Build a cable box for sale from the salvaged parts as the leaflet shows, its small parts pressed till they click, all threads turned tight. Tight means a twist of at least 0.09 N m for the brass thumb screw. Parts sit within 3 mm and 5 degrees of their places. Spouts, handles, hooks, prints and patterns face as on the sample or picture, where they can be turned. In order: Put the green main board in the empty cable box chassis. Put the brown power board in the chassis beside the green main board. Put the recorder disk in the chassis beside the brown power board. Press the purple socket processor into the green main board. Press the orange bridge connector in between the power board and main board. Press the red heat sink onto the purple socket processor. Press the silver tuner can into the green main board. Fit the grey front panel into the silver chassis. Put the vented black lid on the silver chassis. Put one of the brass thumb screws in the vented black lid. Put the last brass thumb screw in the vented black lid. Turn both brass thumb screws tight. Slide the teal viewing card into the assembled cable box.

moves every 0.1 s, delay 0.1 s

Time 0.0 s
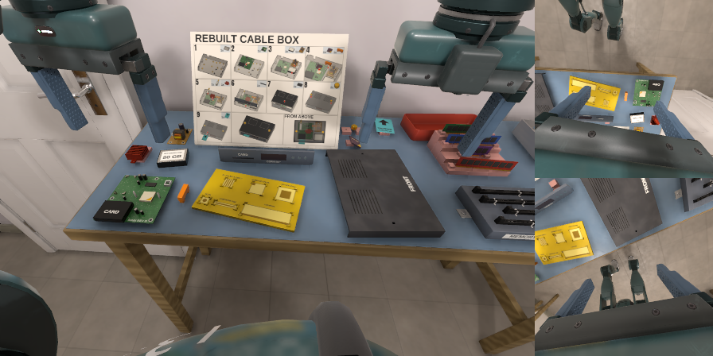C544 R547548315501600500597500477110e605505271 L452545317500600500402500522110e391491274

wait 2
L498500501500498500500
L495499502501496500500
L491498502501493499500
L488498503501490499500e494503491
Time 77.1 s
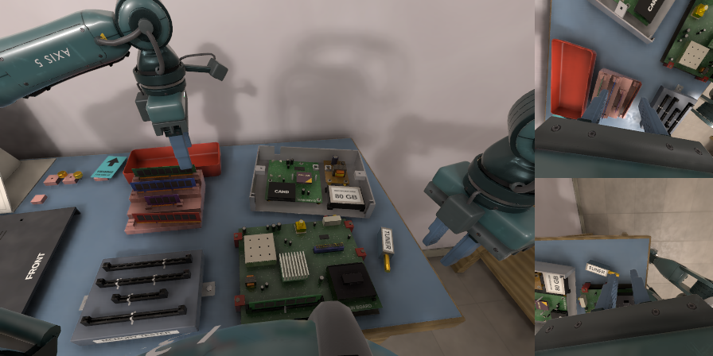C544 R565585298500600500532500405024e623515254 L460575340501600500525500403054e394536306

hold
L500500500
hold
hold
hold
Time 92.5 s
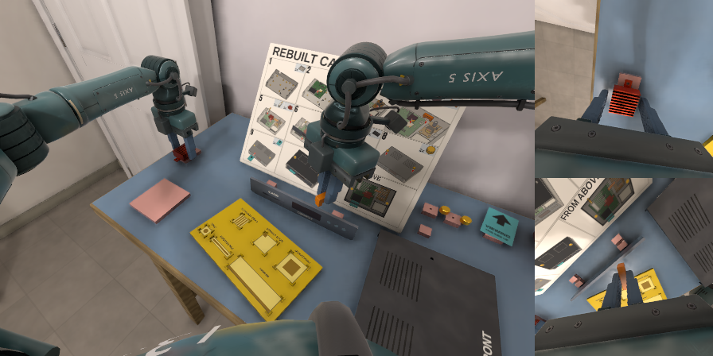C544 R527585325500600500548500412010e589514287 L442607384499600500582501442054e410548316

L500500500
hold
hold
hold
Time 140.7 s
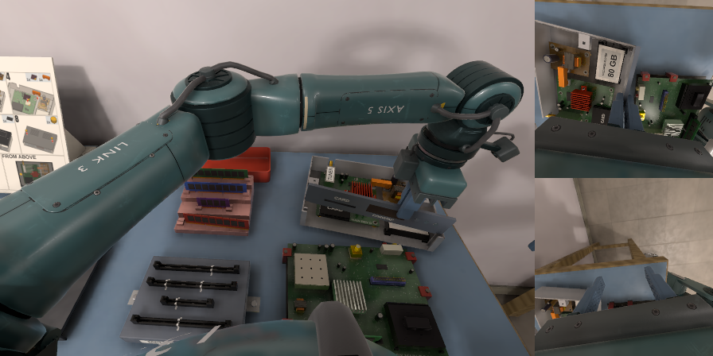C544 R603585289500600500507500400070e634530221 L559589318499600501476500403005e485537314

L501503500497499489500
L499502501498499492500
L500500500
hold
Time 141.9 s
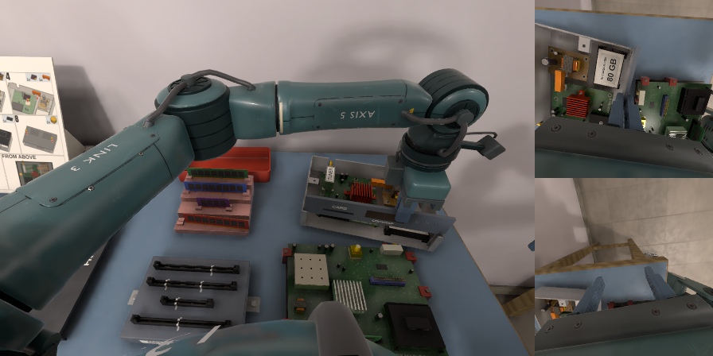C544 R603585289500600500507500400070e634530221 L560591318511599498476500403005e478540318

L500502500500500501500
L499504500
L500505500500500502500
L500504501
L500503500
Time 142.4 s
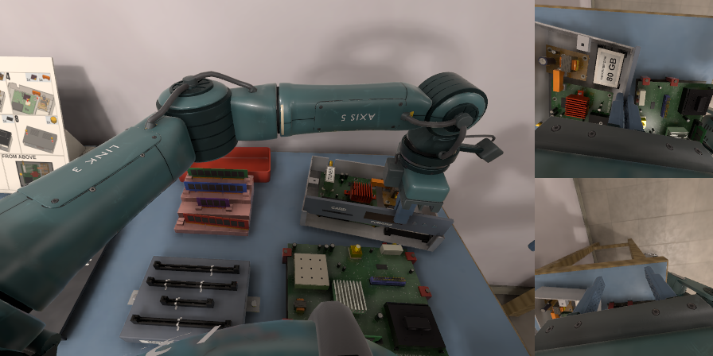C544 R603585289500600500507500400070e634530221 L560593318509600498476500403005e479541317

hold
hold
hold
L500506500
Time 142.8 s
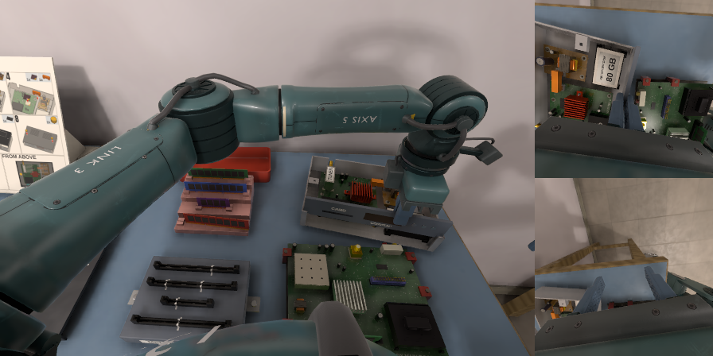C544 R603585289500600500507500400070e634530221 L560593318509600498476500403005e479541317

L500511501
L500514501
L500513501
L500512501
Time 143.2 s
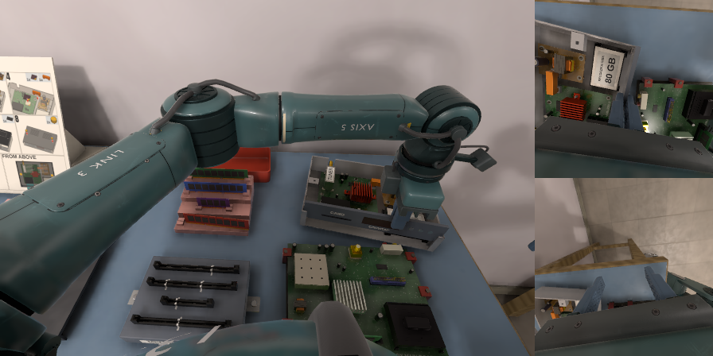C544 R603585289500600500507500400070e634530221 L560598318509600498476500403005e479544317

L500511501
L500510501
L500508501
hold
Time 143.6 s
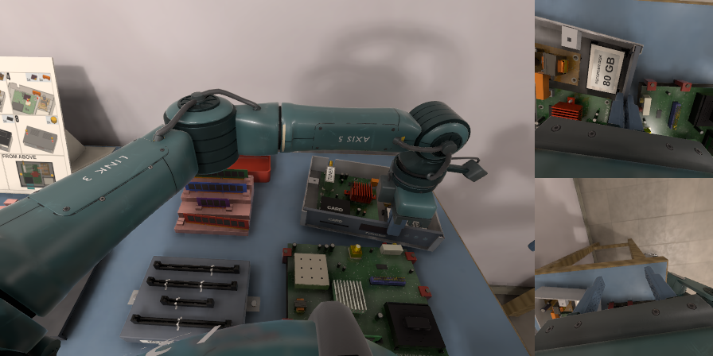C544 R603585289500600500507500400070e634530221 L560602318508600498476500403005e480546317

L500503501
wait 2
L500502501
L500501500500500500510
hold
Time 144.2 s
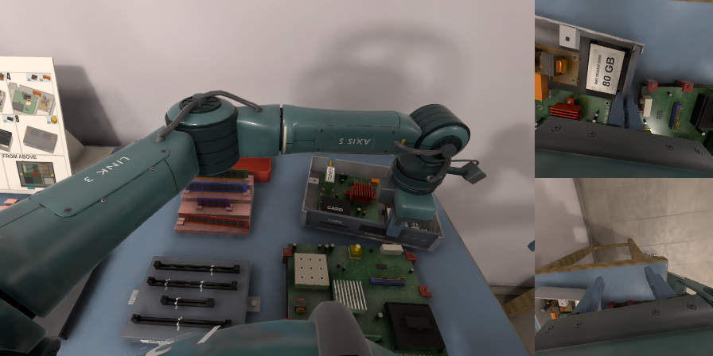C544 R603585289500600500507500400070e634530221 L560602318508600498476500403005e479546317

hold
hold
L500497499
L500482500
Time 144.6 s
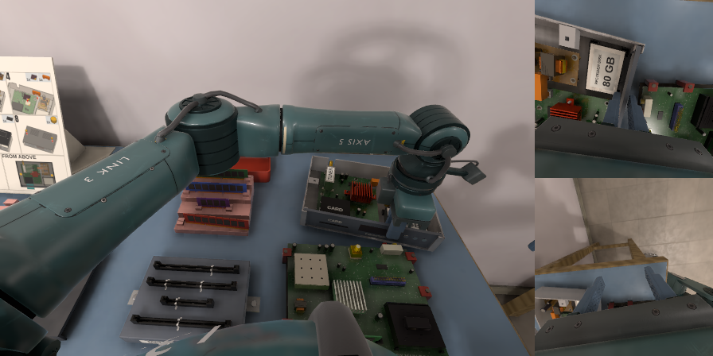C544 R603585289500600500507500400070e634530221 L560603318508600498476500403015e479546317

L497468499500499500540
L482467495500491501540
L464475491500483503540
L450490487500478505540e462498515
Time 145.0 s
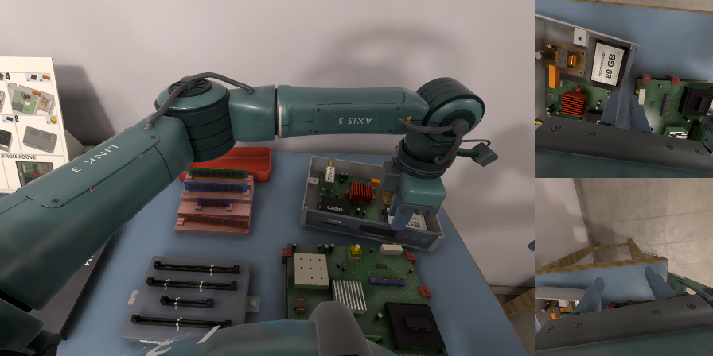C544 R602585289500600500507500400070e633530221 L554591316507600499485500401029e472539320

L443503483500476505536
L447506483500479504500
L456503485499484504500
L472507490499490503500
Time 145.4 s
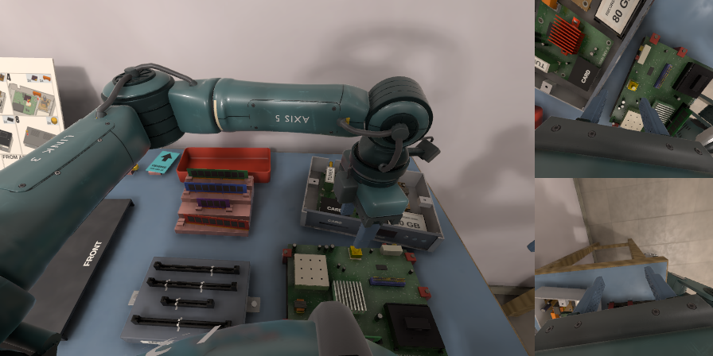C544 R603586289500600500507500400070e634530221 L532591309502600501517501401065e455540324

L488511495
L496509498499498501500
hold
L500501500500500500500
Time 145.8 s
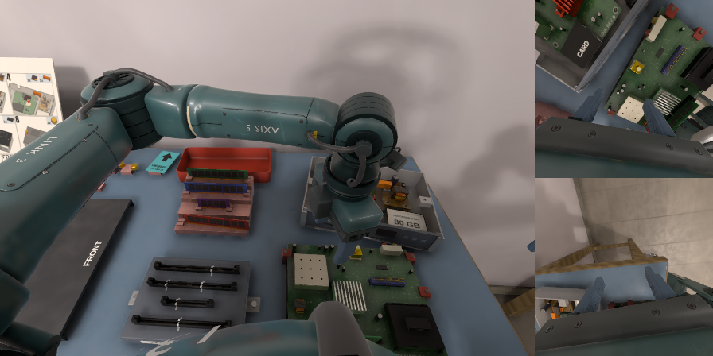C544 R603586289500600500507500400070e634530221 L526594307500600500524500403070e452542325

hold
hold
B500503506
B500508517
B499514530
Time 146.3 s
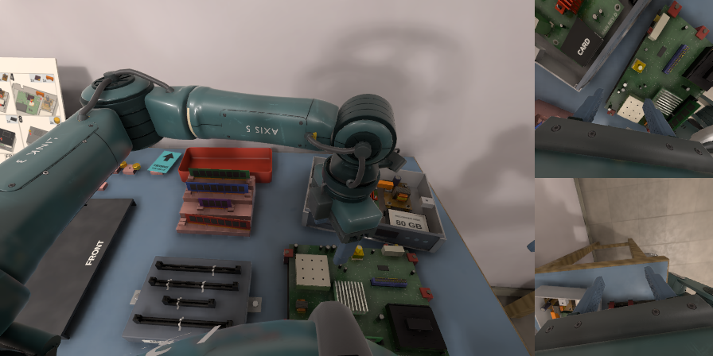C544 R602586289500600501507501400070e633530221 L526594307500600500524500403070e452542325

B499519541
B499524551
B498528560
B497531567
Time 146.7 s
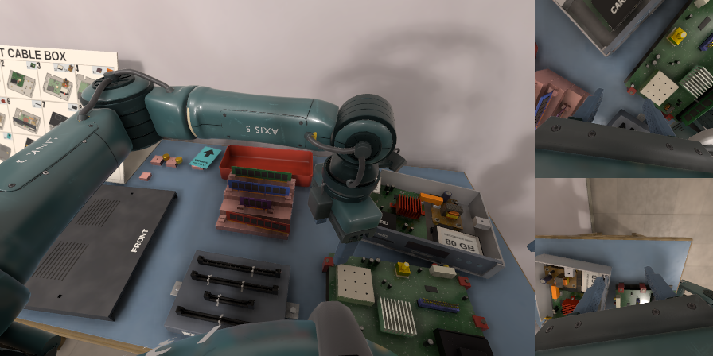C544 R602586289500600500507500400070e633530221 L526594307500600500524500403070e452542325

B497533571
B497534574
B497534575
B497534575
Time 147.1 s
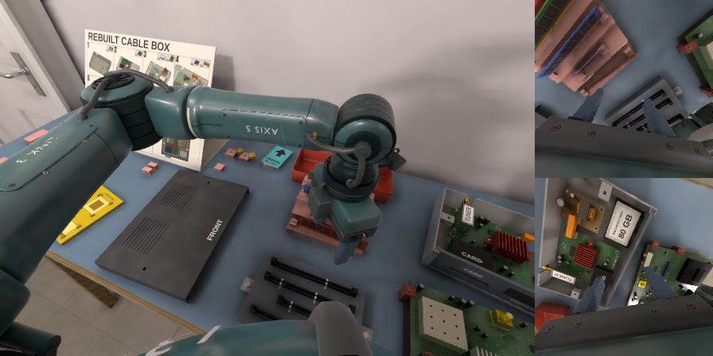C544 R602586289500600500507500400070e633530221 L526594307500600500524500403070e452542325

B498533572
B498530567
B498527560
B498523551
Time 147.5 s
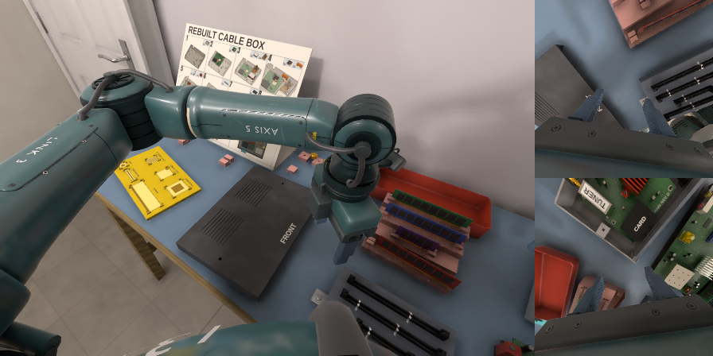C544 R603586289501600500507500400070e634530221 L526594307500600500524500403070e453542324

B499519541
B499514530
B500509518
hold
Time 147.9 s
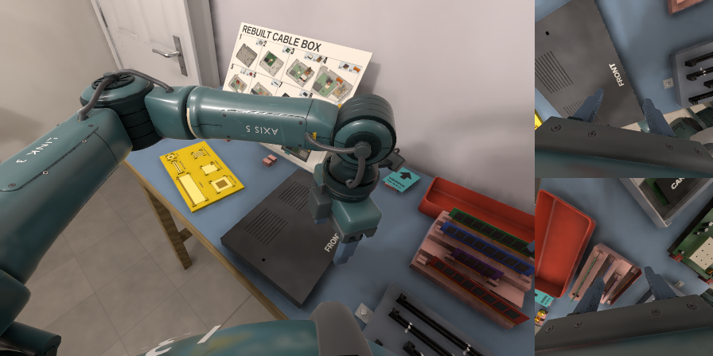C544 R603586289501600500507500400070e634530221 L526594307500600500524500403070e453542325

hold
hold
hold
hold
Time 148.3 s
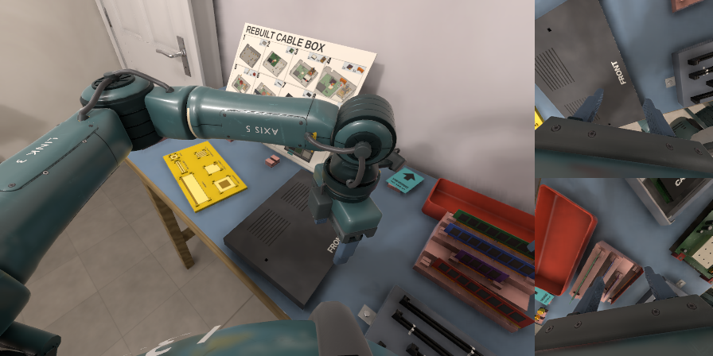C544 R603586289500600500507500400070e634530221 L526594307500600500524500403070e453542325

R490498510500496500500 L491499497500494500500
R480497522500492500500 L480499494500487500500
R468501535500488500500 L466504491500479500500
R460506543500485500500 L456510487500473500500
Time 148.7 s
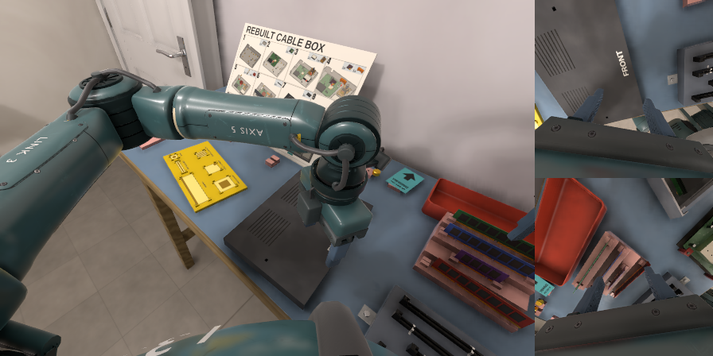C544 R595585298501600500518500402070e631524233 L518594305500600500541500409070e445543325

R457509546500484500500e477479564 L454510485500472500500
R457509547500483501500e472484561 L456507484499475500500
R457510547500483501500 L462506485499481501500
R458510547500484501500 L471506489500486501500
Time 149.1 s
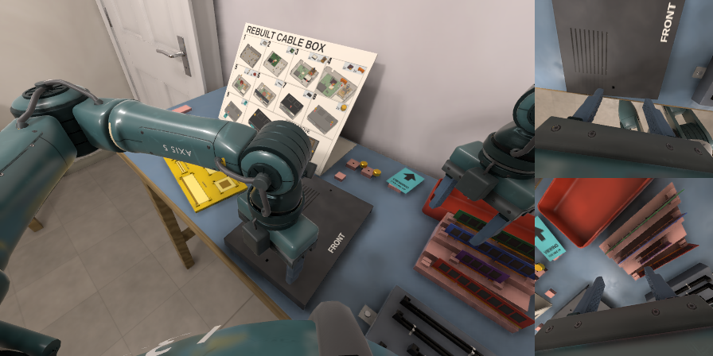C544 R576589318501600500542499409070e620517261 L499598298500600500571500430070e427545323

R458510547501483501500 L483508494500491500500
R458510547501483500500 L493511497
R458511547501483500500 L498508499
R459511546500484501500
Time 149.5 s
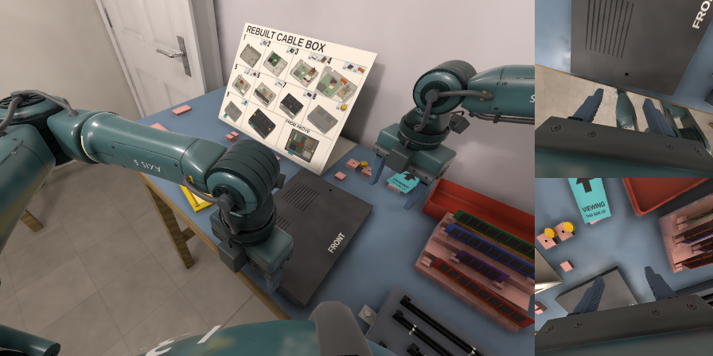C544 R557594339500600500564499423070e601521282 L494601296501600500577500436070e422547321

R464510541500486501500
R471509534501488500500e459512524
R482510521501492500500
R492511511
